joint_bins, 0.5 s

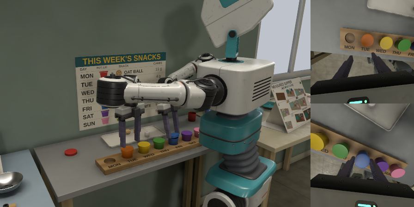R joints 95 12 -107 97 -74 76 -100, 347 -5 75, -23 0 -97, 0 -100 0, 58. L joints 107 67 -111 126 -88 82 -122, 360 280 126, 0 0 -100, 0 -100 0, 72. Torso joints 386. Base. Camera -425 1019 633, 63 -72 -30, -75 -66 2

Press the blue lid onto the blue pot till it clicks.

140 125 114 168 78 106 181 96 128 128 128 128 128 128 128 144 128 128 128 128
